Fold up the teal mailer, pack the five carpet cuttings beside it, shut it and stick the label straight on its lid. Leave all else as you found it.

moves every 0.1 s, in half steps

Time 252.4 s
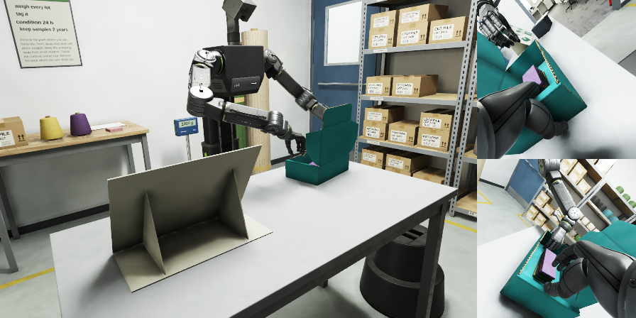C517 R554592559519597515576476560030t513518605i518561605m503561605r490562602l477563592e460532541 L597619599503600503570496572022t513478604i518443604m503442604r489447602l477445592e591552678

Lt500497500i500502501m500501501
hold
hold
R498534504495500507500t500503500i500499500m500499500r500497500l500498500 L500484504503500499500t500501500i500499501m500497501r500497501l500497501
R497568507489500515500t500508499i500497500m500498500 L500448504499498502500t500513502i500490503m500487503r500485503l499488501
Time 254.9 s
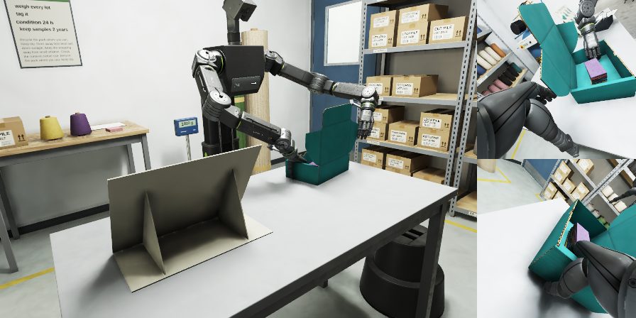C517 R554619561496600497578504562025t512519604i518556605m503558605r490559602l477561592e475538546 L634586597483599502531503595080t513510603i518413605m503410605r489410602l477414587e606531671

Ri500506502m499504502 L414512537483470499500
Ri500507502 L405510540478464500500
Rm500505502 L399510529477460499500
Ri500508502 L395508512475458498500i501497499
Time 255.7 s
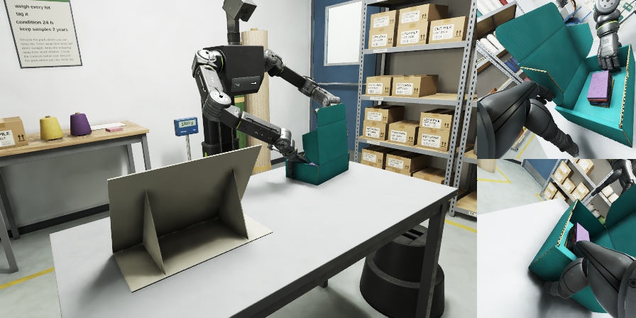C517 R554619561496600497578504562025t513520605i518556605m503558605r490559602l477561592e475538546 L607590599494597476488523597080t513510603i516411604m503410605r489410602l477414587e599537704

Ri500511502 L434502441482456490500i504497499
L449500437482454490500i504497499
Rt500501500i500511502m499506502 L465502433485452489500
Ri500512502 L479504432486450487500
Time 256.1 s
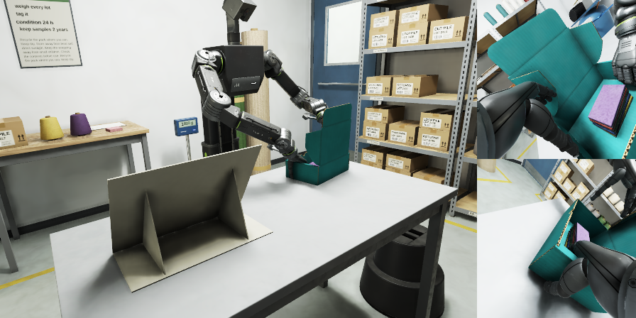C517 R554619561496600497578505562025t513520605i518557605m503558605r490559602l477561592e475538546 L599590589505594468467532589080t513510603i519410604m503410605r489410602l477414587e587552700

Rm500507502 L490506431488450488500
Ri501512502 L500506435489452489500
Ri501513502 L503506451492464492500i500498499
Rt499501500 Li499499499
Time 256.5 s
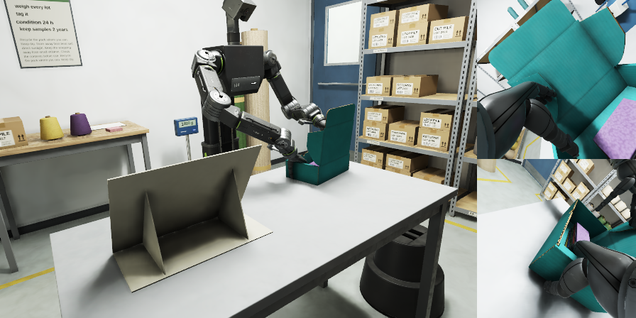C517 R554619560496600497578505562026t513520605i518558605m504559605r490559602l477561592e475538546 L599591580517592465450539577080t513510603i520410604m503410605r489410602l477414587e572565689

hold
Rt499500500i500513502 Li499499500
Rm499506503 Li499500500
Li498499500
Ri500514502
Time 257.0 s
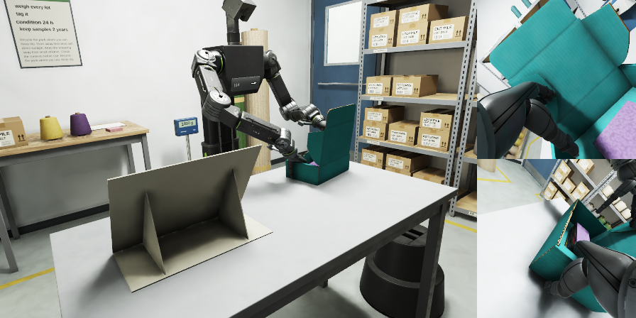C517 R554619561496600497578505562026t512520604i518558605m503559605r490559602l477561592e475538546 L599591579519592465448540576080t513510603i518411604m503411605r489410602l477413586e569567687

hold
Li499499499
Rt501499500 L507504499
hold
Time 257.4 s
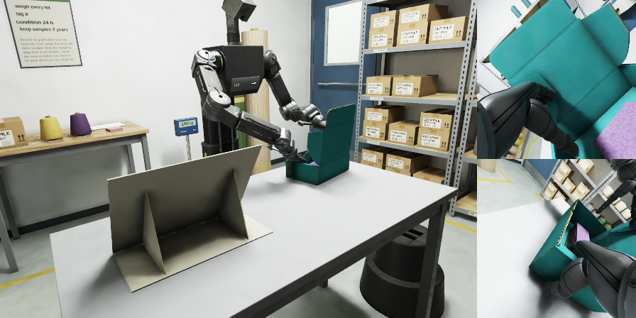C517 R554619560496600497578505562026t512520605i517558605m503559605r490559602l477561592e475538546 L599591579519592465448540576080t513510603i517411604m503411605r489410602l477413586e569567687

Ri501515501
Rm500505502 Li500501501
Li500503501
Lm500499500
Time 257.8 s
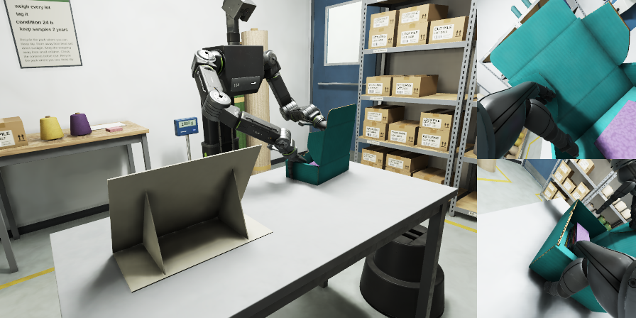C517 R554619560496600497578505562027t513519605i518558605m503559605r490559602l477561592e475538546 L599591579519592465448540576080t513510603i517411604m503411605r489410602l477413586e569567686

Ri501515502
Ri501516502 L502502501502502501500t500498501i501505501m500502500r500503500l500503502
L502500520505514504500t500492501i501510501m500508500r500508500l500507504
Rt500501500i500516501 L504498541508528506500t500489501i500514501m500511500r500511500l500510505
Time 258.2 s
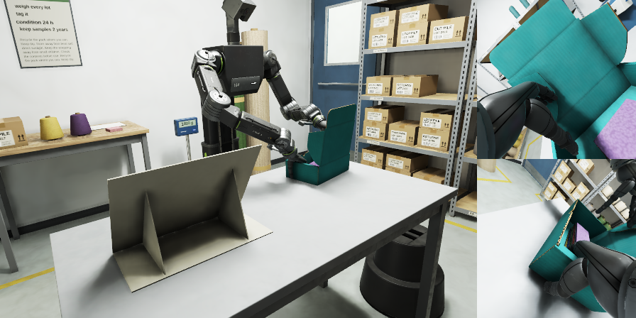C517 R554619560496600497578505562027t513519605i518558606m504560606r490559602l477561592e475538546 L599591581518592465451539578075t513507604i518421606m503417605r490415602l477418589e571566687

L508496558509540508500t500489501i500512500m500511500r500511500l500510504
Rt499501500 L513496566511546511500i500511500m500512500r500511500l500510502
R497522501i500516501m499504502 L521496568512548512500t500496499i500511500m500512500r500511500l500511501
L531496565512548514500t500496498i500511500m500512500r500511500l500512500
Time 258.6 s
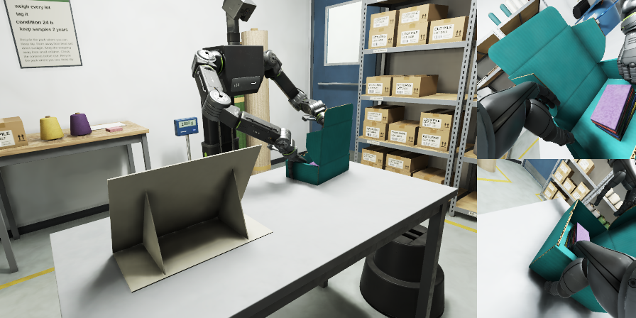C517 R554619560496600497578505562026t512520605i518558605m503559605r490559602l477561592e475538546 L601591590505595468470532590050t513496605i518435606m503431606r490429602l477432592e585555698

Ri500517501 L541494563512548514500t500493499i500505500m500512500r500512500l500509500
L550492562512544514500t500489500i500504500m500505500r500505500l500504500
L546490570512538512500t500488500m500504500r500505500l500502500
Ri501517501 L535486576509530508500t500499500i500502500r500503500
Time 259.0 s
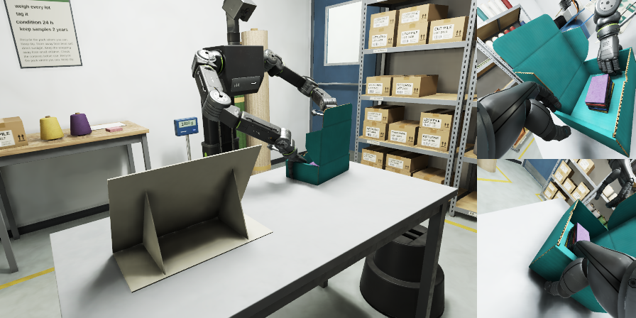C517 R554619560496600497578505562026t512520605i517558605m503559605r490559602l477561592e475538546 L606590601492597475490524597032t513485605i518441606m503440606r489438602l477438592e599536704

Rt501500500 L510468567503516503500t500495499i500504499m500504499
L490444550494504498500t500497500i500500499m500501500r500502500
Ri501518501 L472416519486490492500i500501500m500501500
L463394491478480486500t500492499i500503500m500502500
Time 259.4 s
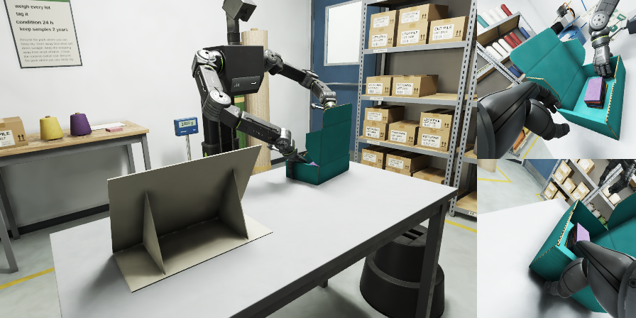C517 R554619560496600497578505562026t513520605i518558605m503559605r490559602l477561592e475538546 L605581608494596472492527596027t513482604i518442605m503442605r490441602l477439592e601526712

Rt500499500m500504502 L461382468474474485500t500499500i500499500m500499500
L464378452474470485500t500499500i500498500m500499500
L470382437476468485500
Rm499503502 L478388423478468486500
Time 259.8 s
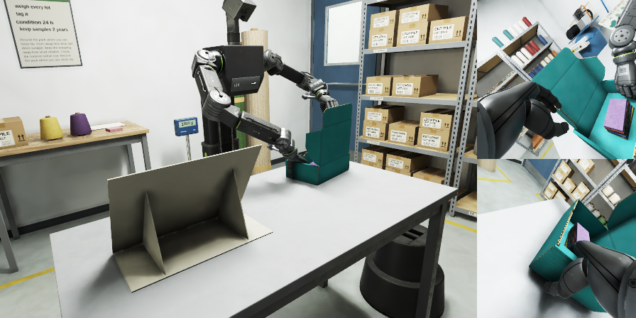C517 R554619560496600497578505562027t513519605i518558605m504560605r490559602l477561592e475538546 L600562600507591460481540590026t513480604i518441605m503441605r490441602l477439592e599530714

Ri500518501 L485396409481468490500
Rt500501500 L487404397483468493500
L489410389487468495500
Ri501519501 L488414384491470496500
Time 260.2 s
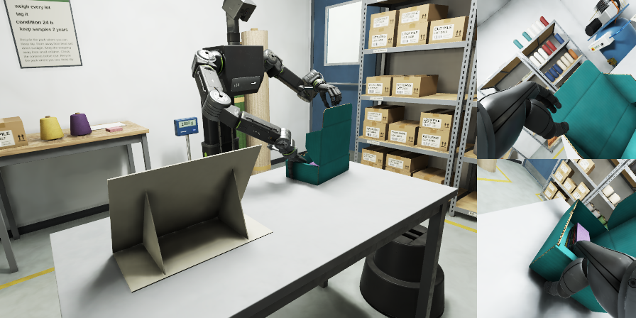C517 R554619560496600497578505562027t513520605i518558605m503560605r490559602l477561592e475538546 L598547584518587455468549581026t513480604i518441605m503441605r490441602l477439592e597543696

Rm500502502 L487418382493470497500
L489426378494474498500
L492454371502480501500
L496482372510488507500
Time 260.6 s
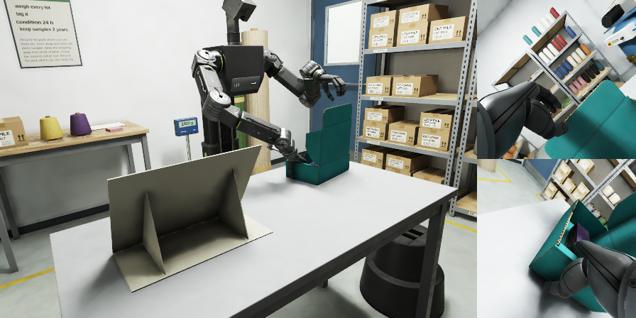C517 R554619560496600497578505562027t513520605i518558605m504560605r490559602l477561592e475538546 L597537565525587456457550575026t513480604i518441605m503441605r490441602l477439592e594547669

Rm499502502 L500498404
L499504445
Ri500519501 L500502478504500502500
Rm499501502 L501502494
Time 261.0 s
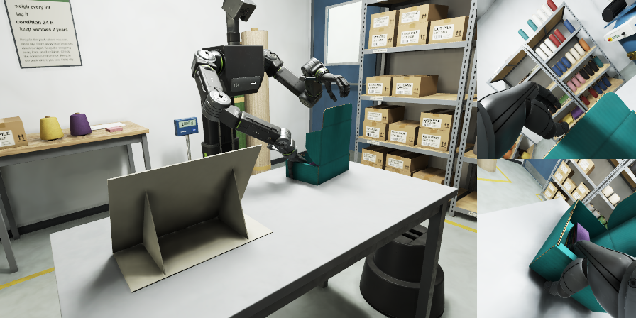C517 R554619560496600497578505562027t513520605i518558605m503560605r490559602l477561592e475538546 L596537556523589461455546577026t513480604i518441605m503441605r490441602l477439592e592545656

hold
hold
L506522496504502502500
Ri501519501 L507540494506502502500
Rt499500500 L508552497
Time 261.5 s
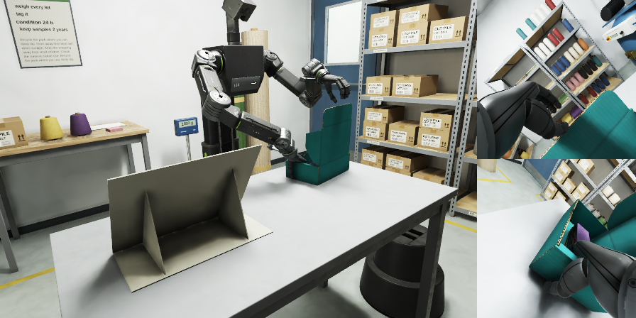C517 R554619560496600497578505562027t513520605i518559605m503559605r490559602l477561592e475538546 L597539555522590462455544578026t513480604i518441605m503441605r490441602l477439592e591545655

L504550500504500502500
Ri501520501 L501548503
Rm500501502 L499544502
L501532503
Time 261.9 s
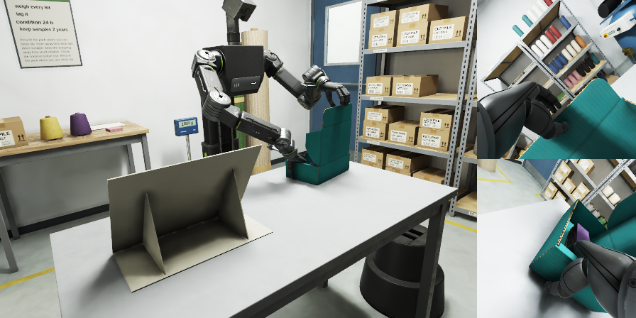C517 R554619560496600497578505562027t512520605i518559605m503560605r490559602l477561592e475538546 L597547555522590463455543578026t513480604i518441605m503441605r490441602l477439592e590548657

hold
Rm499500501 L502508501
Rt501500499
hold
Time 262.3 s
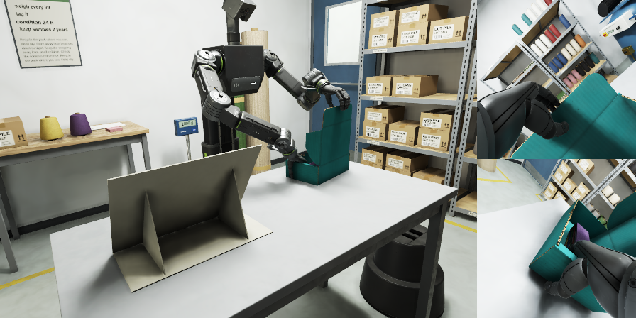C517 R554619560496600497578505562027t512520604i518559606m503559606r490559602l477561592e475538546 L597549555522590463455543578026t513480604i518441605m503441605r490441602l477439592e589549658

Rt501499500
Ri500518501
Rt500500501
Ri500518500
L500500500
hold
Rm500500501
hold
Ri500517501 L502500501
hold
Ri500516501
Rt499500499 Lt500496500i500504500m500505500r500506500l500505500
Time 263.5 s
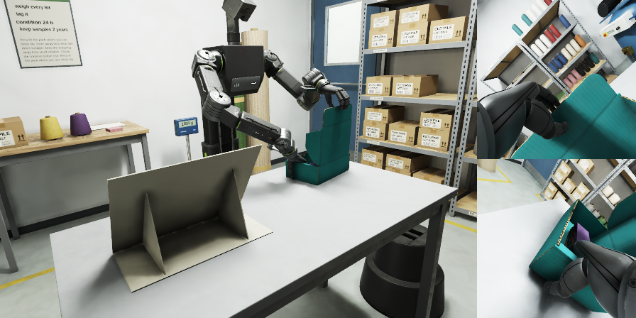C517 R554619560496600497578505562028t513520605i518560605m503559605r490559602l477561592e475538546 L597549555522590463455543578026t513480604i518441605m503441605r490441602l477439592e589549658

hold
Ri500515502 Lt500496500i500505500m500505500r500506500l500505500
Rt500501500i500510502r500498500l500499500 Lt500496500i500505500m500505500r500506500l500505500
Rt501505500i500501501m500499500r500496500l500495500 Li500505500m500505500r500506500l500505500
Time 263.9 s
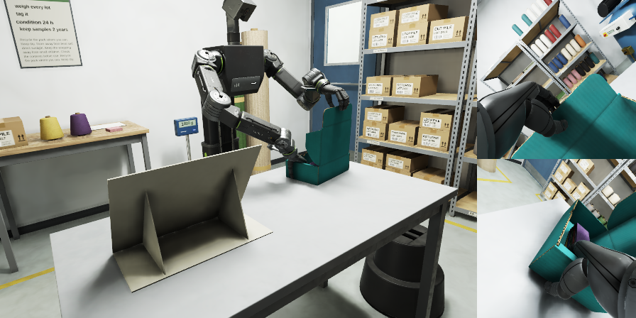C517 R554619560496600497578505562027t512520604i518560606m503559606r490559602l477561592e475538546 L597549555522590463455543578016t513476604i518446605m503447605r489448603l477445592e589549658

Rt501510498i500497499m500498499r500496500 Lt500497500i500505500m500505500r500506500l500506500
Rt501507499 Lt500496500i500505500m500506500r500506500l500506500
Rt500504500r500497500l500498500 Lt499496500i500505500m500505500r500506500l500506500
Rt500502500i500499501 Lt499496500i500505500m500506500l500506500
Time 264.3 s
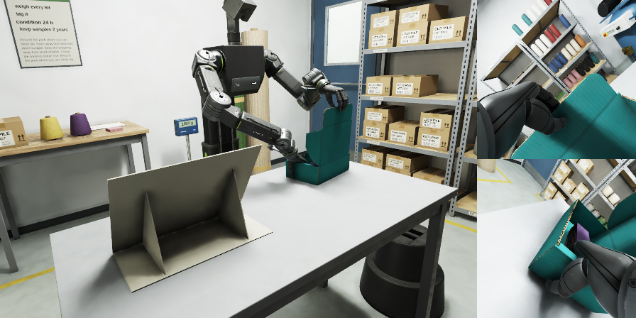C517 R554619561496600498578504562022t513523604i518559604m503557604r490555602l477556592e475538546 L597549555522590463455543578006t513472605i518452605m503454606r489455603l477452592e589549658

R494520499 Lt500495500i500505500
Rt500501500 Lt500497499i500502499m500501499r500503499l500505500
Rt501500500i500500501 Lt501490496i499505497m500501498
Lt501484494i499509496m500502498
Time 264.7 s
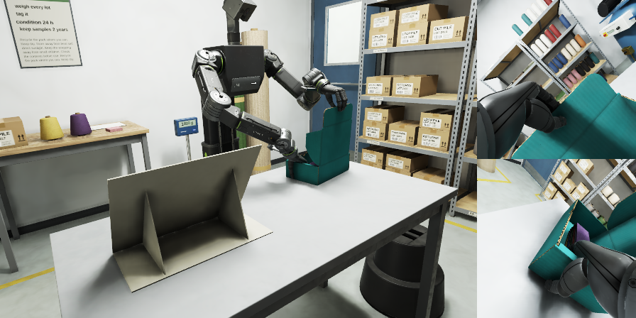C517 R554619561497600498578504562023t513523604i518559604m503557604r490553602l477556592e475538546 L597549556522590463455543578002t513470604i518455605m503457605r489459602l477458592e589549658

Rt500499500 Lt502482493m500503498r500501500
Rm500501501 Li500509497l501501499
Ri500501501 Lt501484494m500504499r500502500l501502499
hold
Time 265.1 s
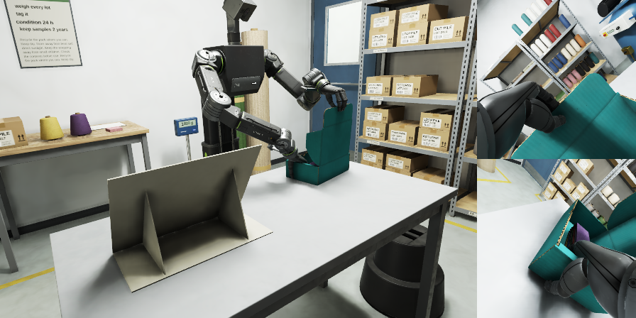C517 R554619561496600498578504562024t513521604i518559604m503557605r490553602l477556592e475538546 L597549556522591464455542578000t513469604i518455605m503458604r489460602l477459592e589549658

Li499509496
Lm501503498r501503498
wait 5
L498500499
hold
hold
L481504518489500495500e497514527
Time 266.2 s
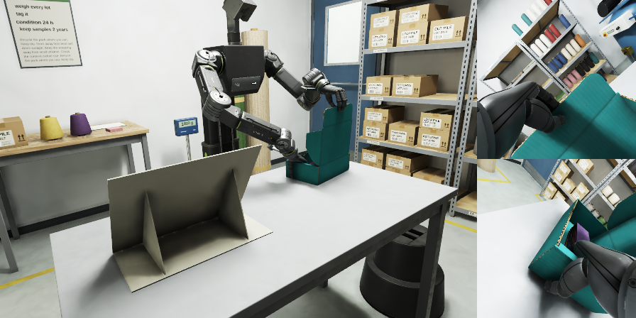C517 R554619561497600497578504562024t513521604i518559604m503557605r490553602l477556592e475538546 L597549556522590463455543578000t513469604i518456605m504458604r489461602l477459592e589549658

L464510539479500489500
L449516554468500482500
L446524560466500479500
L449536554462500477500
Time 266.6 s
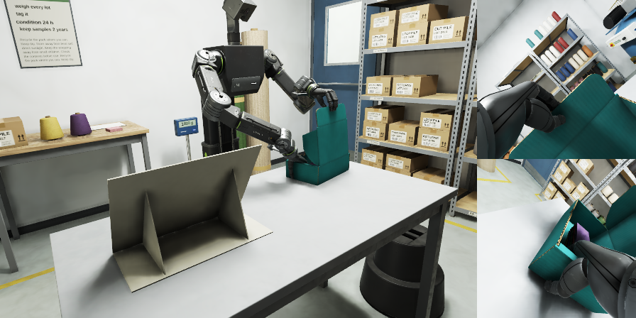C517 R554619561497600497579504562024t513521604i518559604m503557605r490553602l477556592e475538546 L590550563530581449460559570000t513468604i518455605m504458604r489460602l477459592e586555668

L455546548460500476500
L464556539458500476500
L472564529456500475500r501503499e412552580
L481570518456498475500e399550564
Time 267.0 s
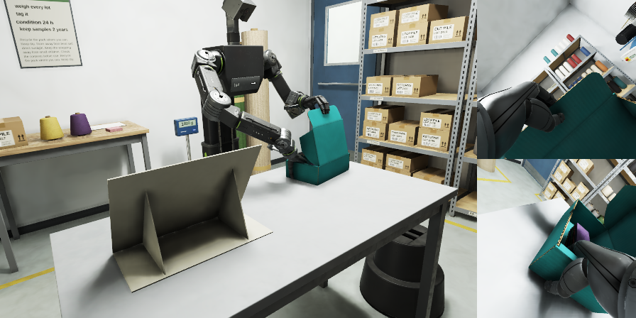C517 R554619561496600497579504562024t513521604i517559605m503557605r490553602l477556592e475538546 L584555570540562432469579553000t514464602i518453605m504456605r489458603l476457592e576564682

L488574512460500476500e393546546
L491566505472502484500
hold
hold
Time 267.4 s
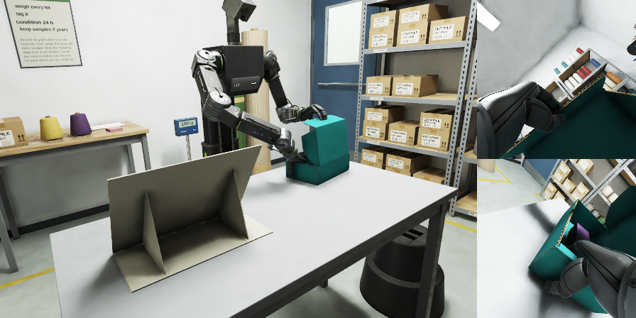C517 R554619561496600497579504562024t513521604i518559605m503557605r490553602l477556592e475538546 L583562571544547424477588541000t514466604i518454605m504455606r489456604l477459592e563569688

Lt501485494i499509497l499500500
hold
hold
L500512496502498501500t501488495i499506497m500505498r501504498l501501500
L497514497502496501500t500496498i500502499m500502499r500501499l501500500
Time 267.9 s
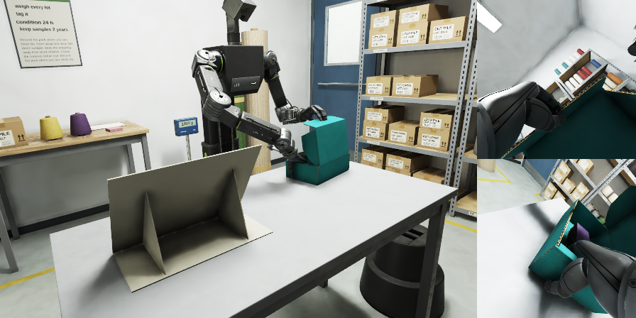C517 R554619561497600497579504562024t513521604i518559605m503557605r490553602l477556592e475538546 L583562571545546423477589540000t514467604i518454606m503454606r489456604l476459592e562569688

L495516496t500501500i500499500m500499500r500499500
L494516498501496503500t500501500i500499500m500499500r500499500l499498500
L494518498501496503500t500502500i500498500m500498500r500499500l499497500
L496520498t500502500i500498500m500498500r500499500
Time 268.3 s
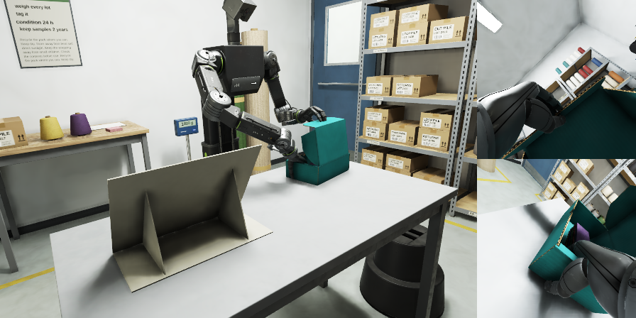C517 R554619561497600497579504562024t513521604i518559604m503557605r490553602l477556592e475538546 L582564571547546424476589539004t513468604i518451606m503451606r488453604l476458592e560570688

L496524498t500506500i500494499m501494499r500495499l500494500
L498524499t500512500i500488499m501492498r501489498l500484500
L498526499t500513501i500485499m501486499r501484497l501481500
L498526499i499487499m500487499r501486497
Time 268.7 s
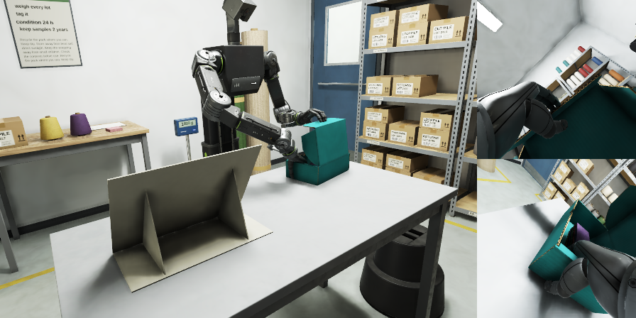C517 R554619561497600497579504562024t513521604i518559604m503557605r490553602l477556592e475538546 L582566572547546425476589539026t513479604i518439605m504440605r489441603l475443592e559570689

L498526499i499492499m500491499r502490497l501492500
L498524499r502495498
Li500501500m500501500
L501514498i500504500m500504500
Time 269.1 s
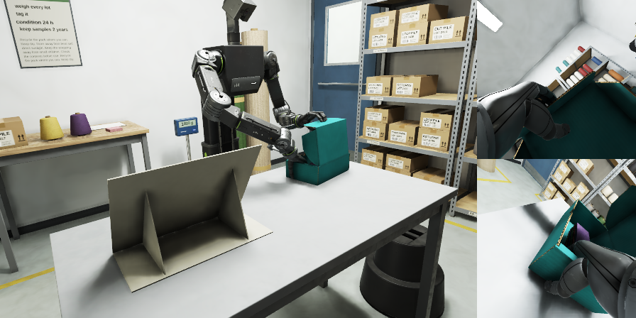C517 R554619561497600497579504562024t513521604i518559605m503557605r490553602l477556592e475538546 L582569572547546425476589539041t513483605i517429604m504429604r491430600l476435592e559571689

Li500506501m500506501r500504501l501500499
Li500508501m500508500r499506502
Li500509501m500509500r499506502
Li500508500m500509500
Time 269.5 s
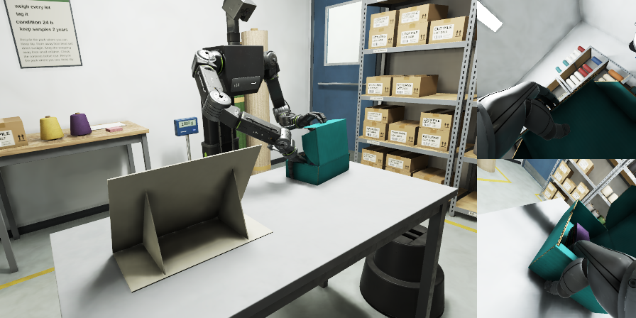C517 R554619561497600497579504562024t513521604i518559605m503557605r490553602l477556592e475538546 L582570572547546425476589539037t513483605i517434605m503433605r490435602l477435591e559571689

Li501507500m500509500r499503501
Li501506499m500508499r499503501l500500501
Lm500508499r500501500
hold
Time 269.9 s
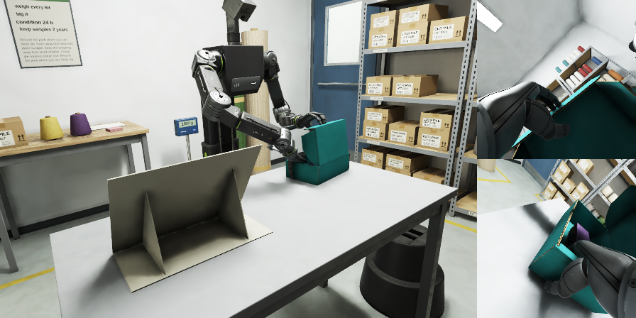C517 R554619561497600497579504562024t513521604i518559605m503557605r490553602l477556592e475538546 L582570572547546425476589539033t513483605i518439605m504436606r489438603l477435592e559571689

Li500503500
Lm500507498r500499500
R492500503t500505499i500498500m500499500
R490472509497500501500t501510498i500496500m500498500 Li499501500
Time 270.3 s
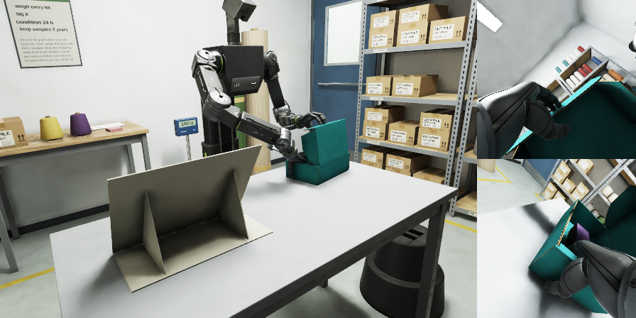C517 R554619561496600497579505562024t513522604i517559605m503557605r490553602l477556592e475538546 L582570572547546425476589539032t513483605i518440605m504437605r490437602l477435592e559571689

R486442512505500493500t501513496i500493499m500497499
R489414511514500482500t500497501i500500501m500501501r500503500l500502500
R485402509523500473500i500501501m500502501r500504500l500503500 Li500499500m500506499
R482402506527500468500t499492502
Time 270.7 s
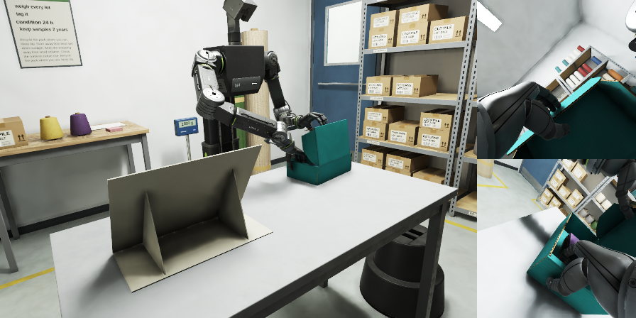C517 R552609562503600502579496562019t513525604i517556605m503556605r490555602l477557592e467534543 L582570571547546425476589539031t513483605i517440605m503438605r490437602l477435592e559571689

R467410490524500469500t500497501e416486488 L493506506m500505499
R452420471519502476500e411480490 L492508509504500502500i500499500
R441434451513504484500e417474491 L487510516i500499500
R442444436508506492500 L482510521505500504500
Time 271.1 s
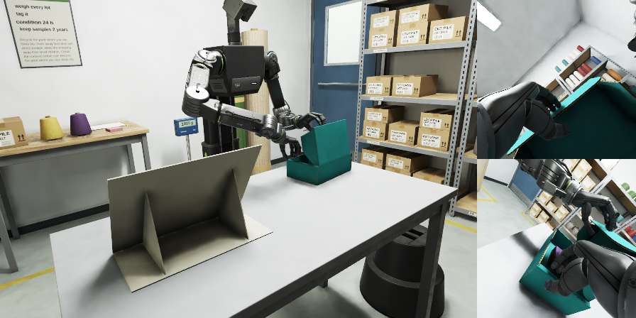C517 R547595559518598513577478560023t513522605i517556605m503557606r490557602l477558592e454531541 L581570573547547425476588540032t513483605i517439605m503438605r490437602l477435592e558571690

R468454428503506497500 L479512524
R504460425500506500500 L478514526505500504500
R520472443 L483512519
Lm501505499
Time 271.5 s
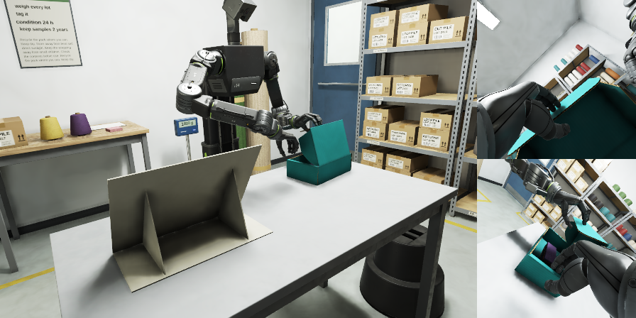C517 R544589548519597514579476557023t513522605i517556605m503557606r490557602l477558592e450528540 L578572576546549426474587542032t513483605i517438605m503438605r490437602l477435592e556571694

L497506507
hold
Lm500504499
L499498502500500500500
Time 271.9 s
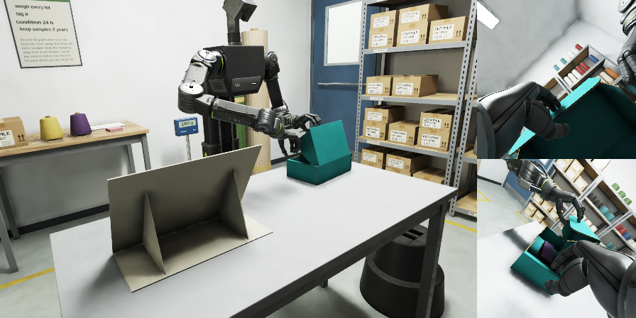C517 R545588547519597513579477557023t513522605i517556605m503557606r490557602l477558592e451528540 L577572577546549426474587542032t513483605i517438605m504438605r490437602l477435592e556571694

hold
hold
hold
hold
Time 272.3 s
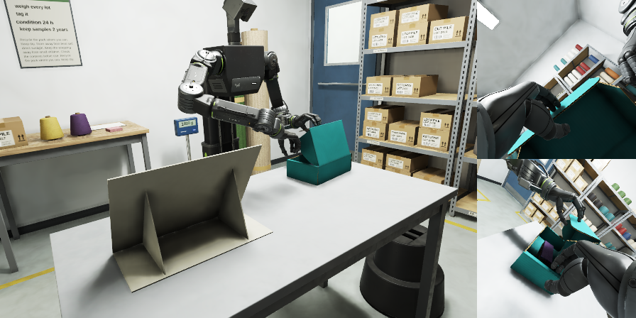C517 R545588546519597513579477557023t513522605i517556605m503557606r490557602l477558592e451528540 L577572577546549426474587542032t513483605i517438605m503438605r490437602l477435592e556571694

R503496499 L498504504
R525488478499502502500 L493510512501500503500
R551478457 L485516520505498504500
R572476448498502504500 L480518526507498505500
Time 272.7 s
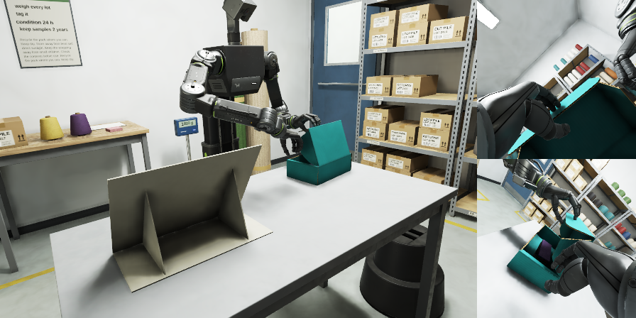C517 R548587543519597513579477556023t513522605i517556605m503557606r490557602l477558592e455528539 L576572578546550427474587542032t513483605i517438605m503438605r490437602l477435592e555570696

R581478452497504503500 L480518526
R586484471496504505500 L480516526505500504500m500504500
R586490491496502505500 L481516524505500504500
R588498513493502506500e592492513 L479516524507500505500
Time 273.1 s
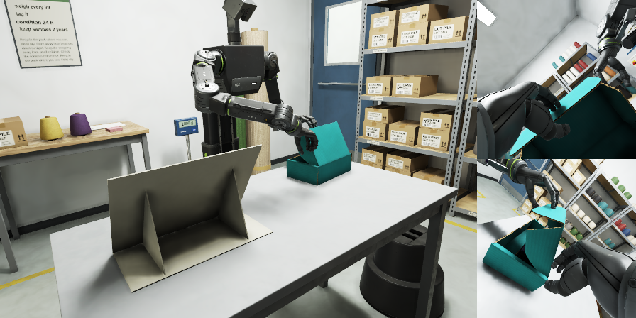C517 R561584537516598512581480555023t513522605i517556605m503557606r490557602l477558592e469528540 L573575582545553428472585545033t513483605i517438605m503438606r490437602l477435592e553570699

R588504533493502506500e591492517 L482516523507500505500m500504499
R589510547493502506500 L482518523507500505500
R584512553493500506500 L482516521507500503500
R561510541 L487512516
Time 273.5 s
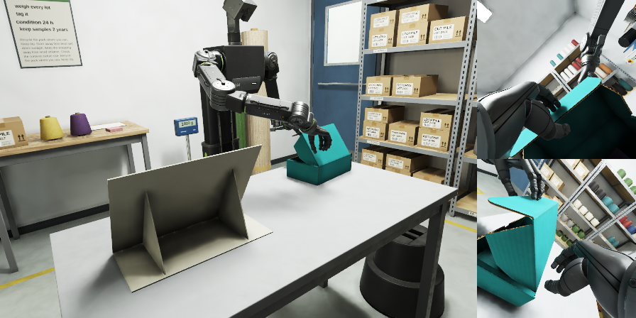C517 R575586542513599509582484555023t513522605i517556605m503557606r490557602l477558592e483527543 L570577585544556430470583548032t513483605i517438605m503438605r490437602l477435592e551570702

R535504526497500503500 L492508509
Lm500503499
hold
Lm500502499
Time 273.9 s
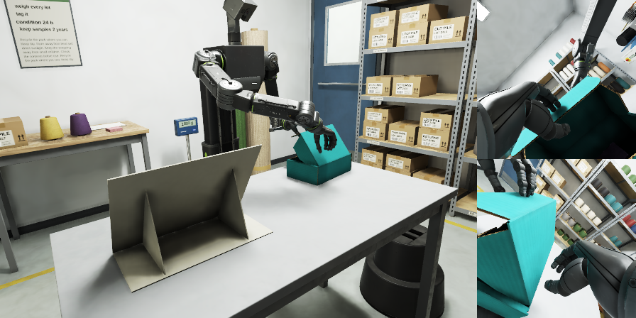C517 R580586545511599508582486556023t513522605i517556605m503557606r490557602l477558592e488527545 L569578586544557431470582549032t513483605i517438605m503439605r490437602l477435592e551570703

hold
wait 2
R495500502 Lm500501500
hold
hold
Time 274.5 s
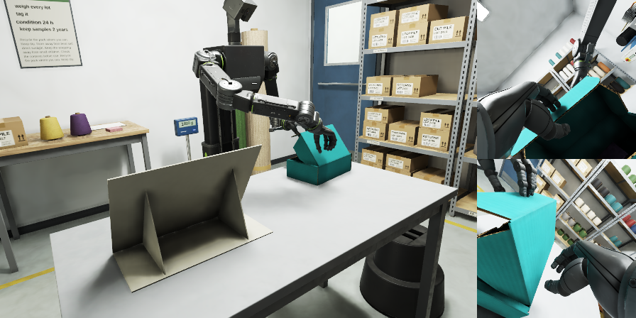C517 R579586545511599508582486556023t513522605i517556605m503557606r490557602l477558592e487527545 L569578586544558431470582549032t513483605i517438605m503438605r490437602l477435592e551570703

hold
Lm501501500
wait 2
R500510520500504500500 L499502502
R500520535500508500500 L499504502m500501500
